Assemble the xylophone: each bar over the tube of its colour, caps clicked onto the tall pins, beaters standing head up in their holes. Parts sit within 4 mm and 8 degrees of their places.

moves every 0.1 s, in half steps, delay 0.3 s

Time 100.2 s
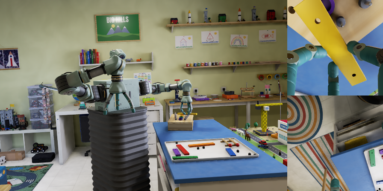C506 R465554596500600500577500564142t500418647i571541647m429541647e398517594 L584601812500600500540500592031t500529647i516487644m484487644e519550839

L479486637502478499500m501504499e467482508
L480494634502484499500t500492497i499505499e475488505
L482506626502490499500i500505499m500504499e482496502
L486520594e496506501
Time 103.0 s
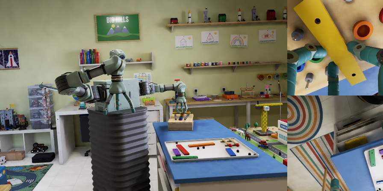C506 R465554596500600500577500564142t500418647i571541647m429541647e399518594 L579609852501600505519495598032t500529647i516486644m483486644e508551842

hold
hold
Li499504499m500504499
Lt500497499i505501501m495501501
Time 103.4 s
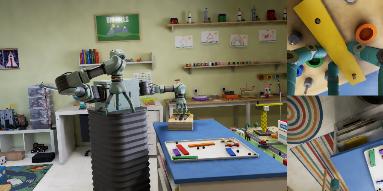C506 R465554596500600500577500564142t500418647i571541647m429541647e399518594 L579611852501600505519495598032t500529647i516486644m483486644e508552842

Lt500503500i511497502m489497502
Lt500505500i513496502m488497502
Lt500506500i513497502m488497502
Lt500504500i507498501m494498501
Lt500501500i502499501
L498498501m500499500
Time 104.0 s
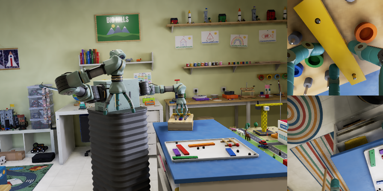C506 R465554596500600500577500564142t500418647i571541647m429541647e399518594 L579611852501600505519495598047t500533647i526484646m474484646e508552842

L497486499i499500500m501500500
L497464499
L497444478502502499500t500504500i504498500m496498500
L498436441502504499500e499474503
L498446400500512500500t500504500
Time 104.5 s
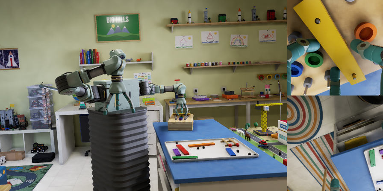C506 R465554596500600500577500564142t500418647i571541647m429541647e399518594 L579610852501600505519495598054t500535647i530482647m470482647e508551842

L497468374500520500500
L497488364498530501500
L497502364498538501500
L497506371498544501500e530512494
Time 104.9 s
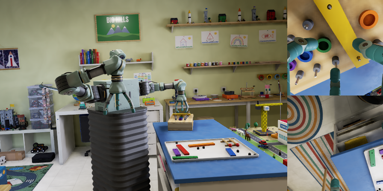C506 R465554596500600500577500564142t500418647i571541647m429541647e399517594 L579601842502600505522494597062t500539647i533481647m466481647e508547842

L497508381498548501500e538516491
L497508389498550501500e542512491
L496508391498550501500
L496506391497550499500
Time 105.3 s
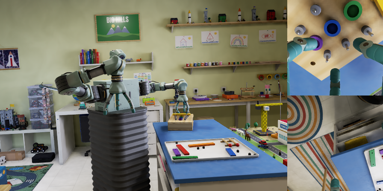C506 R465554596500600500577500564142t500418647i571541647m429541647e399517594 L579601820502600505543494590063t500539647i534480647m466480647e512549841

L496506391497550499500
L498506393498550501500
L498506393498550501500e573504472
L496506391498550501500
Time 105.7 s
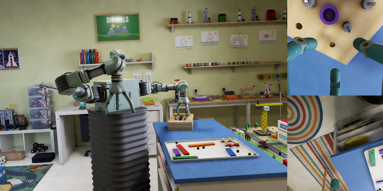C506 R465554596500600500577500564142t500418647i571541647m429541647e399518595 L578603801503600504567495574063t500539647i534480647m466480647e520549839

L495506392498550501500
L493508394498550501500
L493508394498550501500
L492506392498550501500
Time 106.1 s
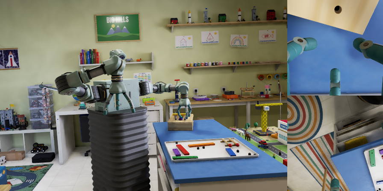C506 R465554596500600500577500564142t500418647i571541647m429541647e398517594 L578604783503600502585496552063t500539647i534480647m466480647e532549835

L492506392498550501500e592492440
L489506391498548501500
L488506392498548501500
L488506392500548500500
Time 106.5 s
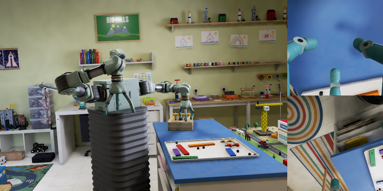C506 R465554596500600500577500564142t500418647i571541647m429541647e398517594 L577606763503600501598497522063t500539647i534480647m466480647e547547827

L486506394500550500500
L486508394500550500500
L486506394498550501500
L483506393498550501500
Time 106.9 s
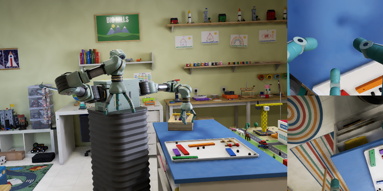C506 R465554596500600500577500564142t500418647i571541647m429541647e398517594 L576608747503600500600497497063t500539647i534480647m466480647e562544813

L483506393498550501500
L481508394498550501500
L481506394498548501500e553480382
L479506394500550500500e547480374
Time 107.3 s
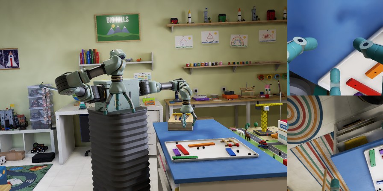C506 R465554596500600500577500564142t500418647i571541647m429541647e398517594 L573609729502600500595498468063t500539647i534480647m466480647e574540796

L479506394500550500500e540480374
L479508394500550500500
L477508395500548500500
L477508395500548500500
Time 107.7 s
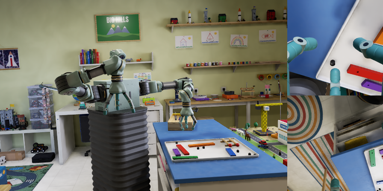C506 R465554596500600500577500564142t500418647i571541647m429541647e398517594 L570611711501600499582499443063t500539647i534480647m466480647e583537776

L475506396498550501500
L475506396498550501500
L474506397498550501500
L475506396500550500500
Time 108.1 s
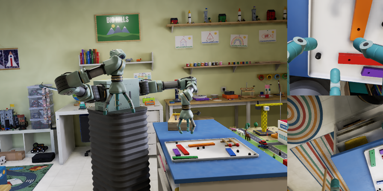C506 R465554596500600500577500564142t500418647i571541647m429541647e398517594 L567613693501600500563499422063t500539647i534480647m466480647e586535756

L474506394500550500500
L473506393500550500500
L474508390500548500500
L471510382500546500500
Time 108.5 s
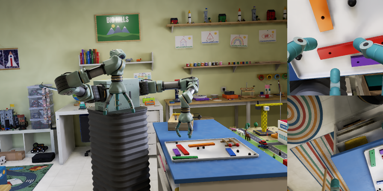C506 R465554596500600500577500564142t500418647i571541647m429541647e398517594 L563614675500600500537500407063t500539647i534480647m466480647e585535737

L470512373500542500500
L469516369500536500500
L469524369499526498500
L472536391497516499500
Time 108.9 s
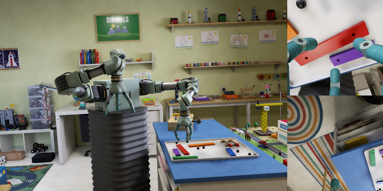C506 R465554595500600500577500564142t500418647i571541647m429541647e398517594 L558616656500600500510500401063t500539647i534480647m466480647e579536717

L481544426497508499500
L490542463
hold
L500510500
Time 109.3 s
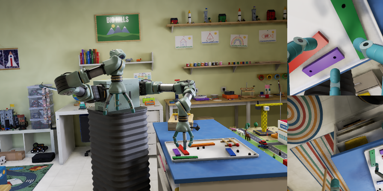C506 R465555595500600500577500564142t500418647i571541647m429541647e398517594 L553621635500600501495501400063t500539647i534480647m466480647e569541699

hold
hold
hold
hold
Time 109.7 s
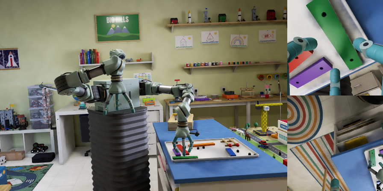C506 R465554595500600500577500564142t500418647i571541647m429541647e398517594 L552626632500600500495500400063t500539647i534480647m466480647e568544697

hold
L502498506
hold
hold
hold
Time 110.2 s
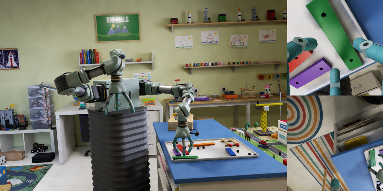C506 R465555595500600500577500564142t500418647i571541647m429541647e398517594 L552626632500600500495500400063t500539647i534480647m466480647e568544697

hold
L498504504
L495512503
L495522503
L497526502
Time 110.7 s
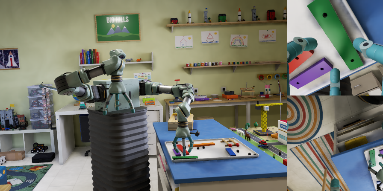C506 R465555595500600500577500564142t500418647i571541647m429541647e398517594 L553626632500600500495500400063t500539647i534480647m466480647e568544698

L499526503
L502522503
hold
L499506503
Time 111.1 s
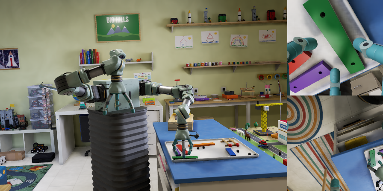C506 R465555595500600500577500564142t500418647i571541647m429541647e398517594 L552630632500600500495500400063t500539647i534480647m466480647e567546697

hold
Lt500496500i496502500m504502500
Lt500488500i489506500m511506500
Lt500488500i489506500
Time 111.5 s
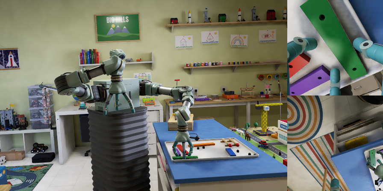C506 R465554595500600500577500564142t500418647i571541647m429541647e398517594 L552632632500600500495500400063t500539647i534480647m466480647e567548697

Lt500497499i496503499m504502499
Lt500494498i492505497m508505497
Lt500490496i488508495m512508495
Lt500489497i487508495m512508495
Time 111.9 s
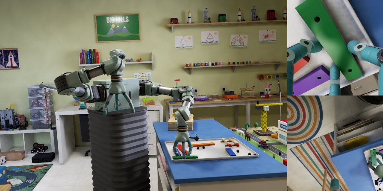C506 R465554595500600500577500564142t500418647i571541647m429541647e398517594 L552632632500600500495500400043t500530647i525485647m475485647e567548697

L501496504t500488496
Lt500487496i495507498m505507498
Lt500488496i494507497m506506497
hold
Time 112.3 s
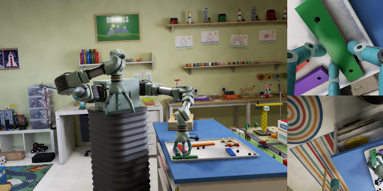C506 R465555595500600500577500564142t500418647i571541647m429541647e398517594 L552632632500600500495500400032t500529646i516487644m483487644e567548697

hold
L501476504
L502456513i496506497m503506498
L509444549
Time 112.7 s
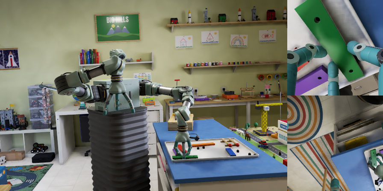C506 R465554595500600500577500564142t500418647i571541647m429541647e398517594 L552632632500600500495500400031t500529646i515487644m484487643e567548697

L517448590t500490497i497506498
L526460625
L530468637500502500500
L530476641
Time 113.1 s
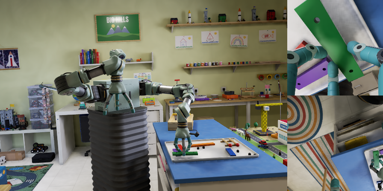C506 R465555595500600500577500564142t500418647i571541647m429541647e398517594 L553625638500600500495500400030t500529646i515487644m484487643e572542703

L529478640
L529478640501502502500i498506498
L529478640501504502500m502505499e526476627
L528478641
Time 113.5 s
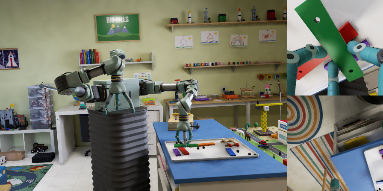C506 R465554596500600500577500564142t500418647i571541647m429541647e398517594 L559620664501600499494499400030t500529646i515487644m485487643e581538724

L528478641502504499500
L526478642
L526478642502504499500
L525480640t500491497i499505499
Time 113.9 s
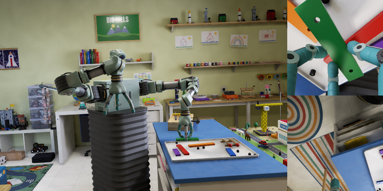C506 R465554596500600500577500564142t500418647i571541647m429541647e398518595 L565617687500600499491499400031t500529646i515487644m484487644e586534747

L523480641501504502500m501505499
L520480641
L518478640501504502500
L515478640
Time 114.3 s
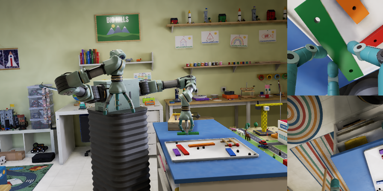C506 R465554596500600500577500564142t500418647i571541647m429541647e398517595 L569614707500600499490499401031t500529646i515487644m484487644e583534773

L513478641502504499500
L512480642
L512480642
L509480641502502499500
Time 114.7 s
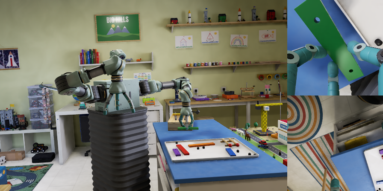C506 R465554596500600500577500564142t500418647i571541647m429541647e398517595 L572611731500600499488499401031t500529646i515487644m484487644e572540801

L507478643503504501500
L506478644
L504478642502504499500
L503478643
